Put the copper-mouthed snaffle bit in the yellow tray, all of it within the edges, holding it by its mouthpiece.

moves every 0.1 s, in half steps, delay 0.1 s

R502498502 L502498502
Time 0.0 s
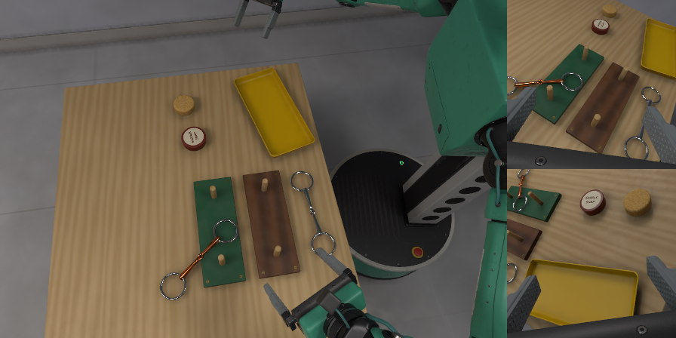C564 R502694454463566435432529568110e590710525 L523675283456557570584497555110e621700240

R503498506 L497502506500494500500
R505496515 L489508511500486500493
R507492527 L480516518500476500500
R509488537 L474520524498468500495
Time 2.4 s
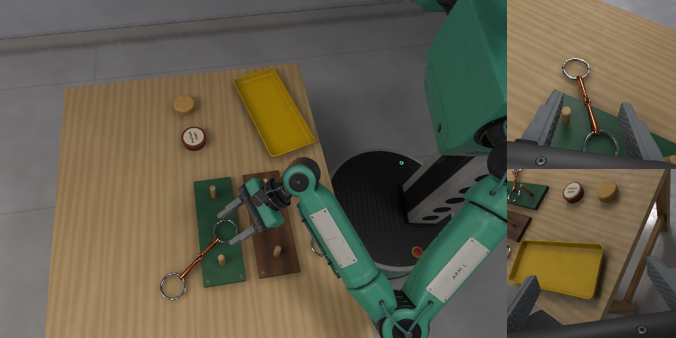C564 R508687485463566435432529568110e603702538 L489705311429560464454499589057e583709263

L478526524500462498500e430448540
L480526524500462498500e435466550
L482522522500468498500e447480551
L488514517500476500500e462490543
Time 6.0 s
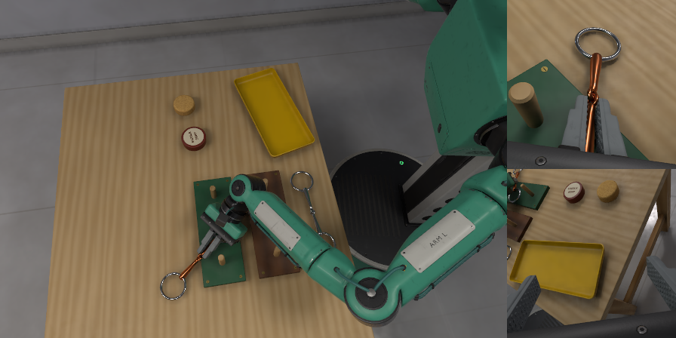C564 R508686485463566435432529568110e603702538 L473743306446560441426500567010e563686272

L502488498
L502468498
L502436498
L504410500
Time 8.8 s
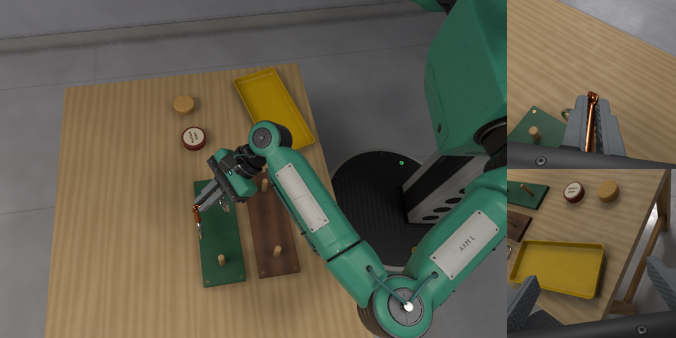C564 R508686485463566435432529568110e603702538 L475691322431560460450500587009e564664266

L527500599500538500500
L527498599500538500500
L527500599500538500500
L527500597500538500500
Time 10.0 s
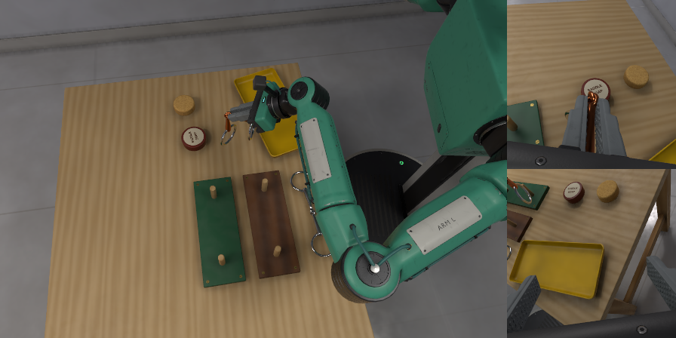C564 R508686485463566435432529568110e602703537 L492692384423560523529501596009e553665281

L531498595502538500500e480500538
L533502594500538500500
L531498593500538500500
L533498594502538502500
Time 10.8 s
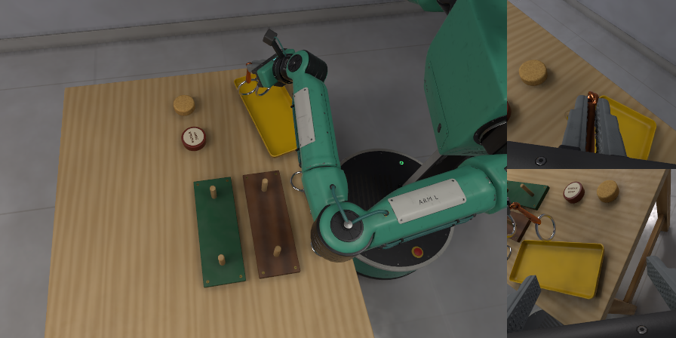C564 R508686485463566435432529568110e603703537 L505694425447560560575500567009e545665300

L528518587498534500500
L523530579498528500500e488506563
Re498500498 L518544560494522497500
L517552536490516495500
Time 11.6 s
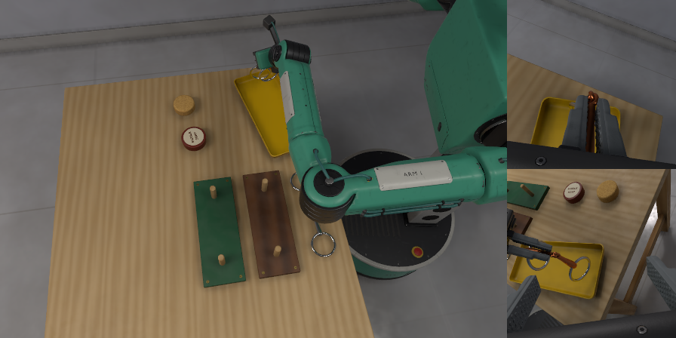C564 R508686485463566435432529568110e603702537 L513711448472569567592500539009e541668318

L531536427473500487500
L531550431473500487500
L526550436473500489500
L528546436475500490500
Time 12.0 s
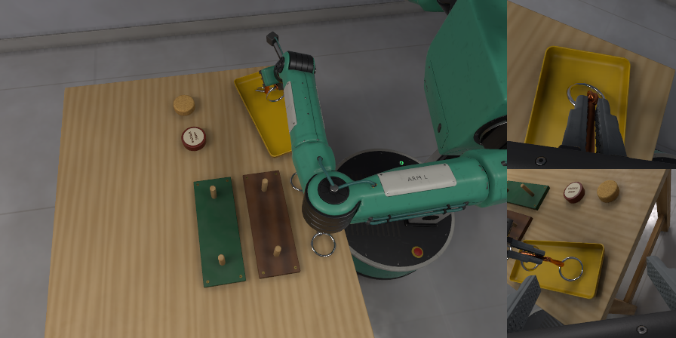C564 R508686485463566435432529568110e603703537 L518719436477580555592500538009e542666312

L531534431481500492500
L533524425486500495500
L534520423
L531524427e520506438
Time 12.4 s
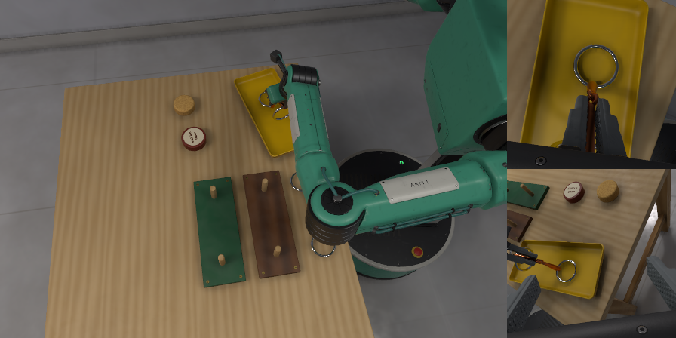C564 R508686485463566435432529568110e603703537 L525729420483589541592500538009e543665305

L526528438e519512450
L518530460e513516467
L504530496502500500500e502522500
L489524529504500500500e491522527
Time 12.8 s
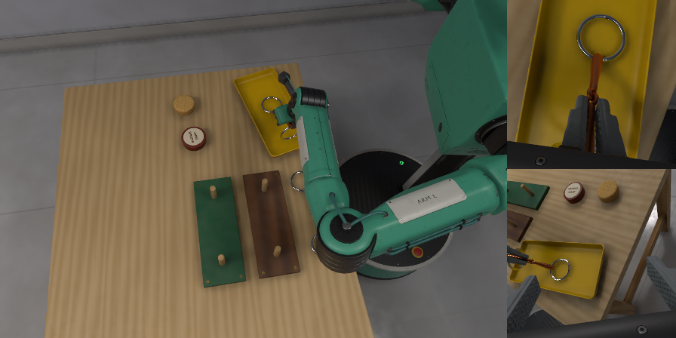C564 R508686485463566435432529568110e603702537 L530735407483590540592500538009e547667294

L481518548508500503500e488526537
L481516548514500505500e493532527
L482514542523500510500e501538512
L487518533529500515500
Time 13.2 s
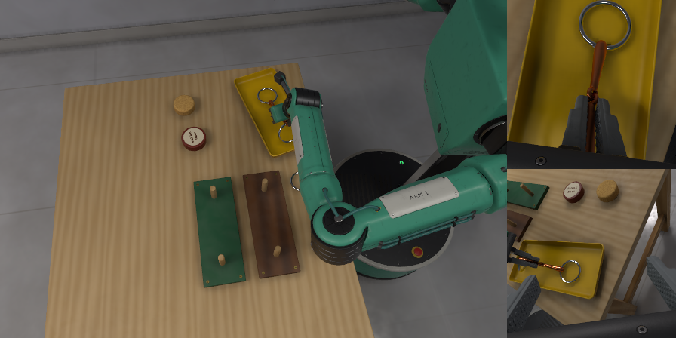C564 R508687485463566435432529568110e603703537 L527740416482587545592500538009e546673300

L492520523535500515500
L494520516537500516500
L497518506535500515500
L502514502531500513500
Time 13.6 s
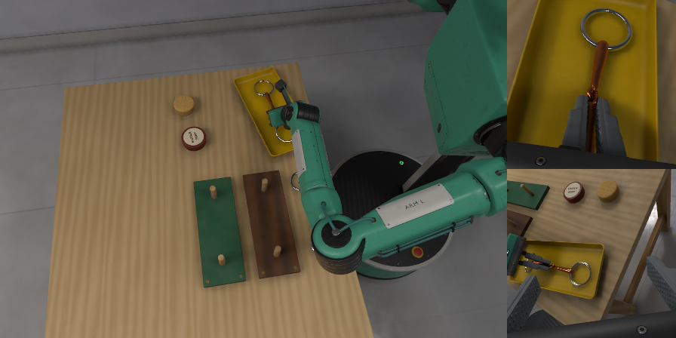C564 R508686485463566435432529568110e603703537 L524744422473573564592500538009e549685296

L502508498519500508500
hold
hold
hold
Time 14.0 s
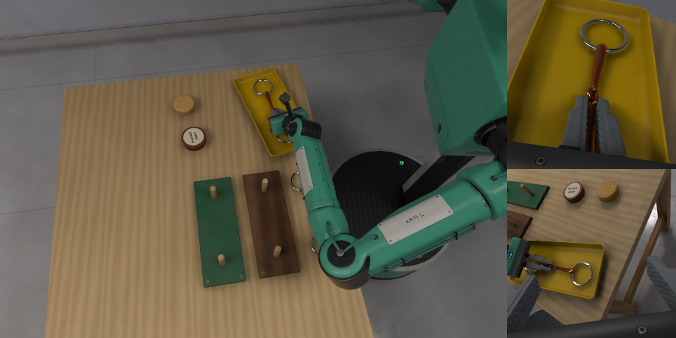C564 R508686485463566435432529568110e603703537 L524746422469561573592500538009e555696291

L502504498500500500523
hold
hold
hold
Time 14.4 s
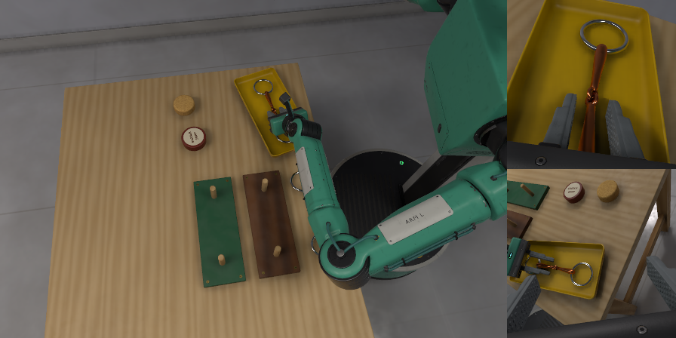C564 R508686485463566435432529568110e603703537 L524746422469560574592500538032e555696291

L502500496498500500511
L505476490e495478493
L508446483500500500526e494460483
L513418471e497442470
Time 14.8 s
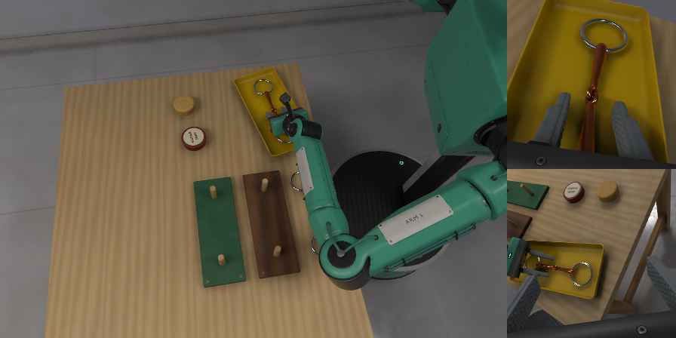C564 R508687485463566435432529568110e603703537 L524745422470561574592500538043e555695290

L518404460500500500532e502434458
L522400454e506430454
L522406454500500500520e510430455
L518422462
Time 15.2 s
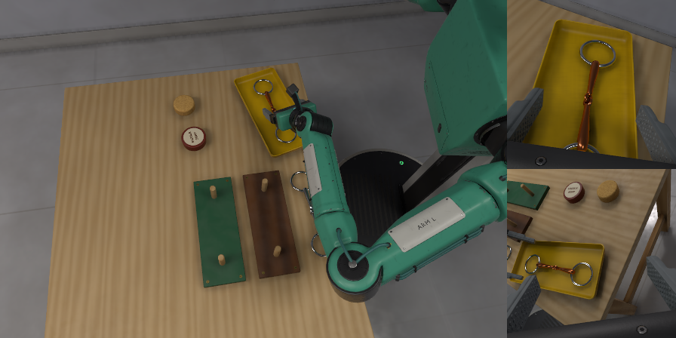C564 R508686485463566435432529568110e603703537 L527726414469560574592500538096e555682282

L515444471
L509470485
hold
hold
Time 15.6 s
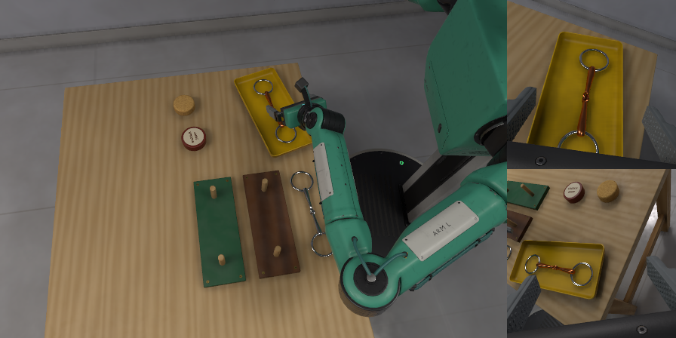C564 R508686485463566435432529568110e603703537 L530714408469560574592500539110e557673276

hold
hold
hold
hold
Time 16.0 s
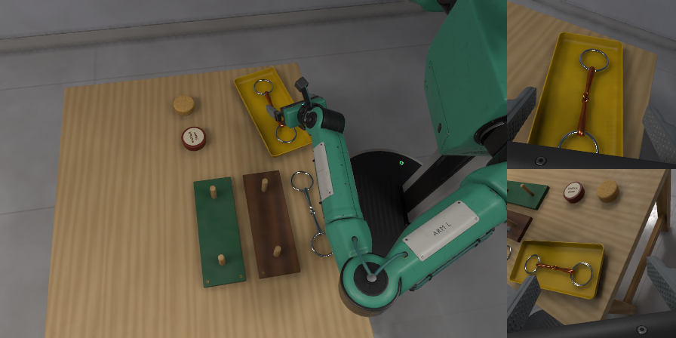C564 R508686485463566435432529568110e603703537 L530714408469560574592500538110e557673276

hold
hold
hold
hold
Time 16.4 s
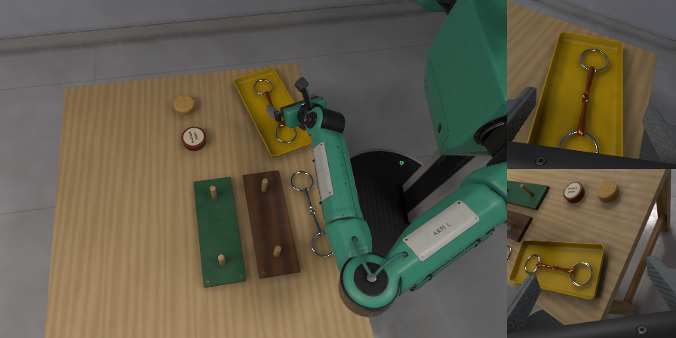C564 R508686485463566435432529568110e603703537 L530714408469560574592500538110e557673276

done
